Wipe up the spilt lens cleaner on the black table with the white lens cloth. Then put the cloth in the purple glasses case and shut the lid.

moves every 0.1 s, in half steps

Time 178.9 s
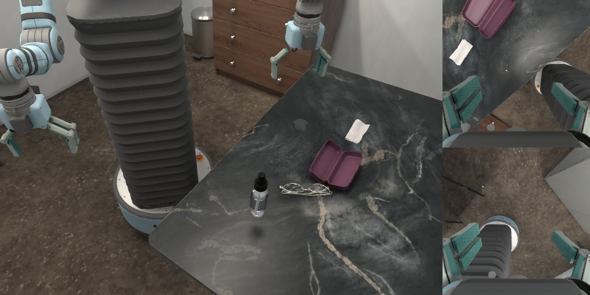C545 R395637386500600500401500483120e386599442 L553623444500600500401500483120e547578503

L500500500500500500496
L508502500500496500500
L518504501498492498490
L538508502494484496500
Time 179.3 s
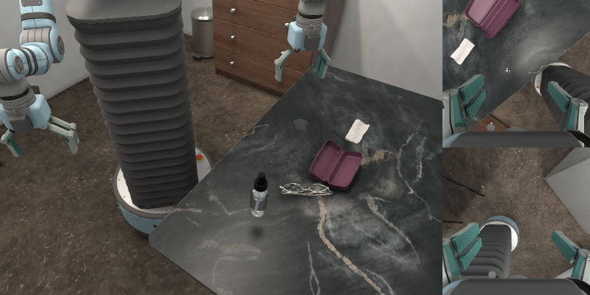C545 R395637386500600500401500483120e386599442 L556624444501600499402500480108e547578503

L558514501492476492488
L572518501490470492500
L580520502490466490487
L584520500490466490500
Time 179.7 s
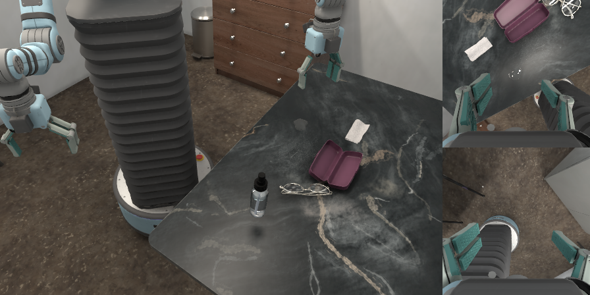C545 R395637386500600500401500483120e386599442 L571628445506600494409504459088e549574505

L584520500491464488487
L584520500489464487500
L586520500489464487487
L586520500489464487500
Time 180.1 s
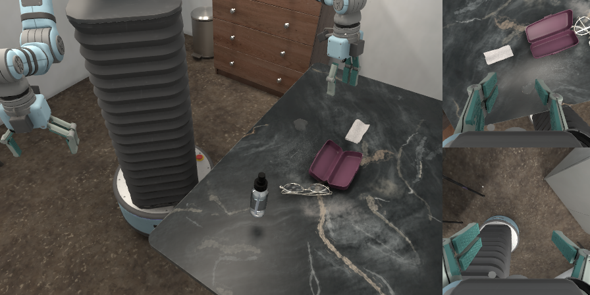C545 R395637386500600500401500483120e386599442 L588632445514598490422505437067e548575503

L584520502491464488489
L582520502491466486500
L578520500491468486495
L564516501493472488500
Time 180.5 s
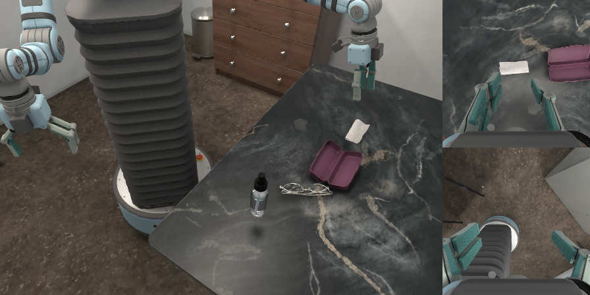C545 R395637386500600500401500483120e386599442 L604636445523597488439505421055e547576494

L546512500494480492500
L528506499498488494500
hold
hold
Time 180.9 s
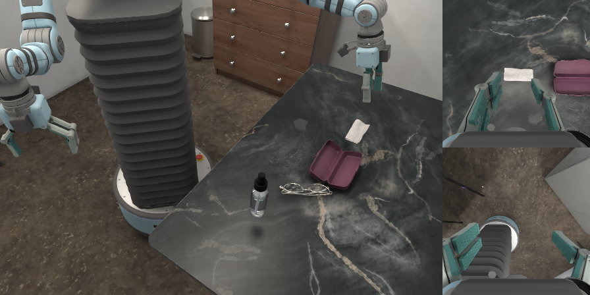C545 R395637386500600500401500483120e386599442 L609637445526596489445505416055e546574488

hold
hold
R500510500e500510500 L500510500e500512506
R500526500e500526500 L500526500e500528504
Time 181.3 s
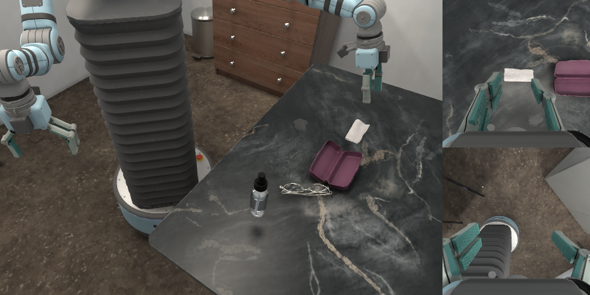C545 R395639386500600500401500483120e386599442 L609639446527596489445506416055e546575488

R500544502e500542500 L500542500e500544502
R500554500e500550502 L500554500e498550498
R500556500e500550502 L500558500e498550498
R500548500e500546502 L500550498e498546500
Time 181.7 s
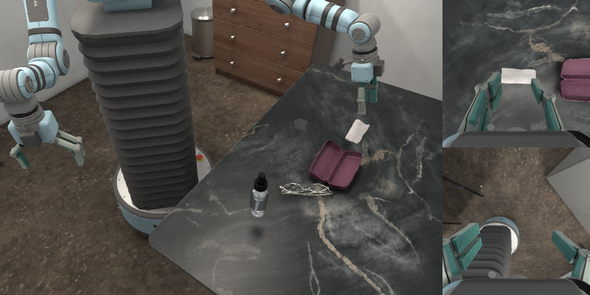C545 R395650386500600500401500483120e386609443 L609650446527596489445506416055e546585488

R498544500e500546500 L500544500e500546502
R498544500e500546500 L500542500e500546502
R500540500e500544500 L500540500e502544504
R500532500e500542498 L500532500e504542508
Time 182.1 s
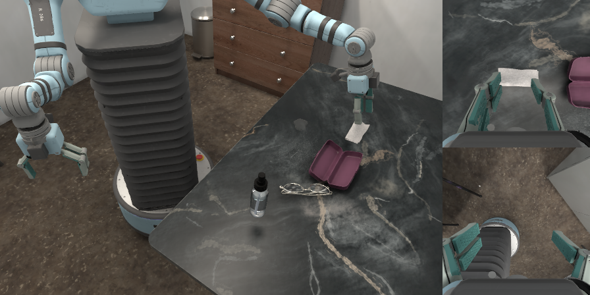C545 R395659386500600500401500483120e386618443 L609659445527596489445506416055e546594488

R500516500 L500516500e504524508
hold
hold
hold
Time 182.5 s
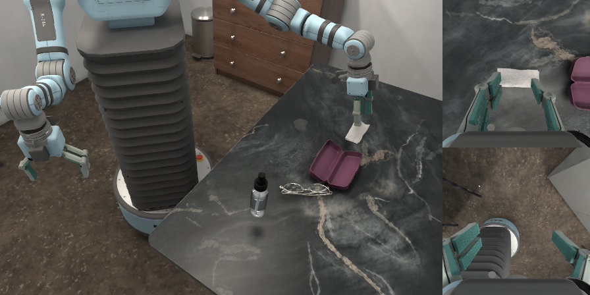C545 R395660386500600500401500483120e386622442 L609660445527596489445506416055e546598489

L500500500
hold
L500504500498500498500
L500508498
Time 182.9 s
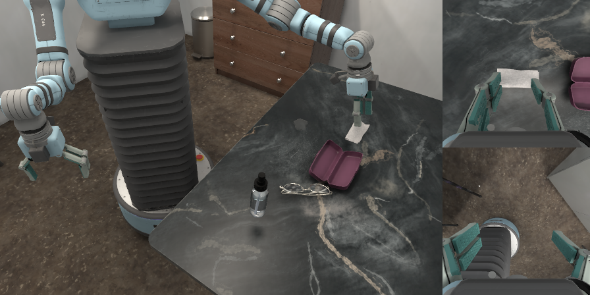C545 R395660386500600500401500483120e386622442 L609660445528595488445506416055e546598489

L502510500498500498500
L502510498
L502510498498500496500
L502510496
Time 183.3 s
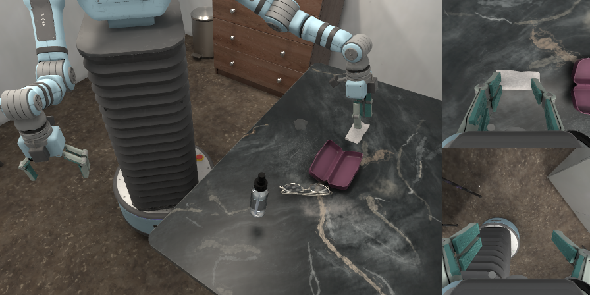C545 R395660386500600500401500483120e386622442 L610662445530595487445506416055e546598488

L502510498
L502510498500502498500
L502508498498502496500
L502508498
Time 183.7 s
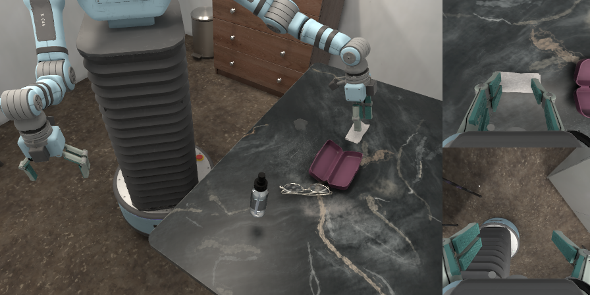C545 R395660386500600500401500483120e386622442 L610665444531594486445506417055e545599488

L502510498498500498500
L502510498498500496500
L502510498
L502510498
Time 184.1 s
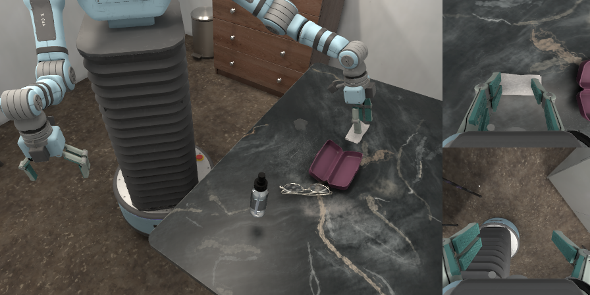C545 R395660386500600500401500483120e386622442 L611667444533593485445506417055e544600488

L502510500500500498500
L500510500
L500512500
L500512500
